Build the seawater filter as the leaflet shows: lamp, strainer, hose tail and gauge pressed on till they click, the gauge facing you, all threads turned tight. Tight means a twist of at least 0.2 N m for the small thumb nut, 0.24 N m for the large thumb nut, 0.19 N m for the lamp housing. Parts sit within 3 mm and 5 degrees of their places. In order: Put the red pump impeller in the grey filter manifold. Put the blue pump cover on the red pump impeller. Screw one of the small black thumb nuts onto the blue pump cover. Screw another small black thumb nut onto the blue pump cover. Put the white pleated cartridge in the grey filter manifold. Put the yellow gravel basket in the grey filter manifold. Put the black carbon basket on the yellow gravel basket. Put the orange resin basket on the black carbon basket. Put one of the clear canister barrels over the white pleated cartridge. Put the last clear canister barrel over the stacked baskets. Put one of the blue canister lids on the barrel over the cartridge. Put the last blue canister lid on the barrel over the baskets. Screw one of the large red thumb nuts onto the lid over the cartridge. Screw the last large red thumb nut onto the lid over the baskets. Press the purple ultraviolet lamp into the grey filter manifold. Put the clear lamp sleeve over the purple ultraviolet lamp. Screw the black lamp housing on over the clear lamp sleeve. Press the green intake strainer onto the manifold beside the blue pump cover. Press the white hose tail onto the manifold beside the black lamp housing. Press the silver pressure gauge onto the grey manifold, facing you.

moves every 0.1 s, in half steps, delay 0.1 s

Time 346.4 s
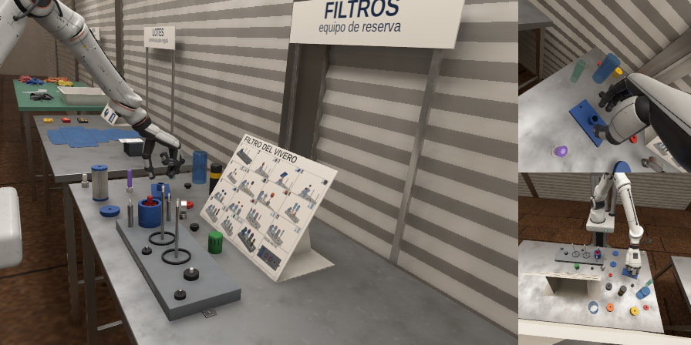C517 R421608574500600500580500560044t521533677i533599678m509599677r486557594l470555585e369479475

hold
hold
R501498496
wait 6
R499496496
hold
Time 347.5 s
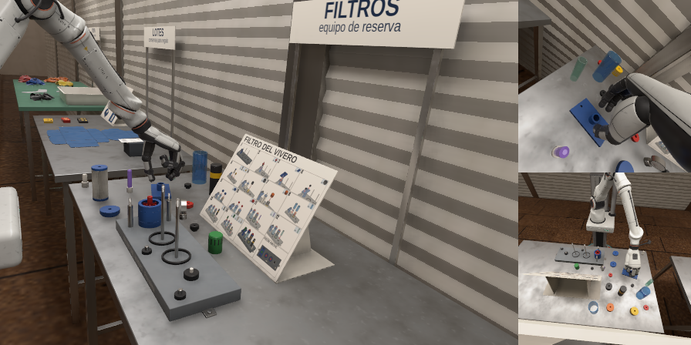C517 R421610574500600500580500560044t521533677i533599678m509599677r486557594l470555585e369479476

hold
hold
R496510499
R492524500501500498500
R494530500
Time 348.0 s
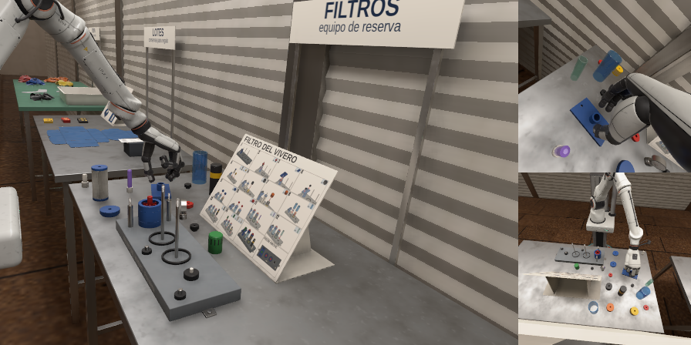C517 R421611574500600500580500560044t521533677i533599678m509599677r486557594l470555585e369480476

R496528499t500503500i500498500m500498500
R499522498t500505499i500499500m500499500
R499514498500500500500t501512498i500495499m500496499r499501497l501501497
R501506498t500502500i500499500m501500500r499500500l501500500
Rt500507498i500496499m500496499r500500498l500500498
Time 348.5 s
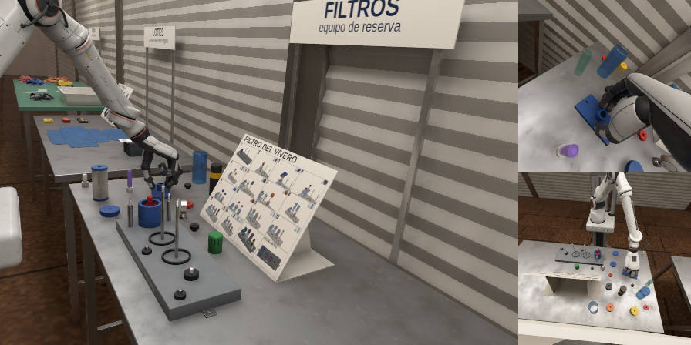C517 R420618574500600500580500560034t522541676i533596677m509596677r486557592l470556583e370483480

Rt499494501i500501501m500500501r500500502l500499502
Rt499499501i500499501m500499501l500500501
Rt499499502i500497501m500497501
Rt500503500i500494500m500495500
Rt500505500i500494500m500495500
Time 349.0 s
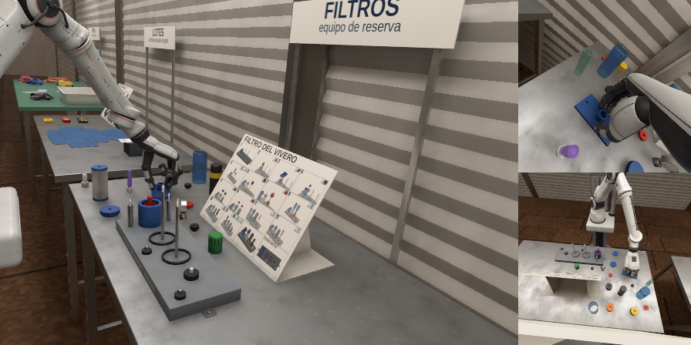C517 R420618574500600500580500560032t521540677i533593678m509594678r486557594l470555585e370483480

Rt500505500i500494500m500495500
Ri500494500m500495500
Rt500504500i500498500m500495500
Rt500500499m500495500
Rt500502499i500497499m500499500
